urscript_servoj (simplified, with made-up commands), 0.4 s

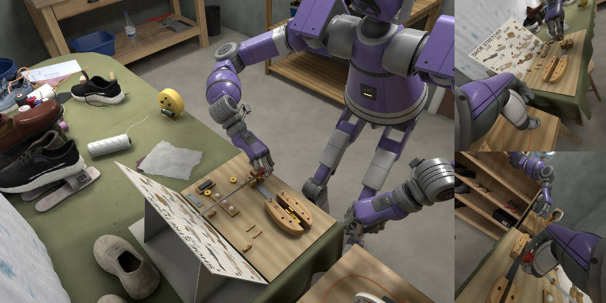R joints 74 59 -56 109 105 -52 -52, 450 -119 843, 4 25 -97, 14 96 25, 21, tips 17 30 124, 25 66 125, 5 66 125, -10 43 56. L joints 69 66 -42 117 79 -61 -10, 471 213 870, 0 0 -100, -64 76 0, 42, tips 15 -18 124, 24 -75 126, 6 -75 125, -10 -40 66. Torso joints 374. Base. Camera 1008 325 1595, -50 -53 -68, -67 74 -8
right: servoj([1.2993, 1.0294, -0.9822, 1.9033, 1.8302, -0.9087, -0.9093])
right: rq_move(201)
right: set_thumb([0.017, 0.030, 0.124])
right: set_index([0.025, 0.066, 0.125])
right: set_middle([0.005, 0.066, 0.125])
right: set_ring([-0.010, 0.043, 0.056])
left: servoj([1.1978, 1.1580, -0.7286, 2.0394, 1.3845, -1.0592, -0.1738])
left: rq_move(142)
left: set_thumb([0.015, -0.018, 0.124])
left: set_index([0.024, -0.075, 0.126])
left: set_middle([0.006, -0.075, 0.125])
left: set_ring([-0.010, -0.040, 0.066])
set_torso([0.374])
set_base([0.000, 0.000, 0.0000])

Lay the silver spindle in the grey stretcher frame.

right: servoj([1.4397, 0.8452, -0.9888, 1.5084, 2.0558, -1.5870, -1.5620])
right: rq_move(240)
right: set_thumb([0.017, 0.061, 0.111])
right: set_index([0.021, 0.049, 0.119])
right: set_middle([0.005, 0.049, 0.118])
right: set_ring([-0.010, 0.042, 0.056])
left: set_thumb([0.015, -0.017, 0.124])
left: set_ring([-0.010, -0.040, 0.065])
